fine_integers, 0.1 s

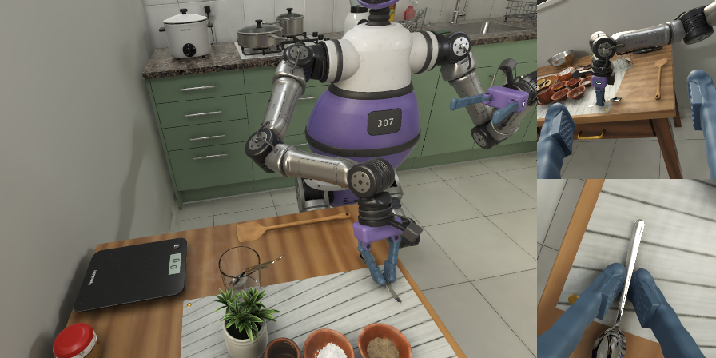R 660 -234 776, 41 6 -91, 14 -99 0, 5. L 411 93 1002, 24 -97 -7, -97 -24 -5, 100. Camera 1068 -516 1321, -83 11 -55, 17 98 -6
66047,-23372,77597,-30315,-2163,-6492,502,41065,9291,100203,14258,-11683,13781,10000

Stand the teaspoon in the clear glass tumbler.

66239,-24078,79386,-30002,-2482,-6722,40,41068,9292,100198,14260,-11684,13781,10000
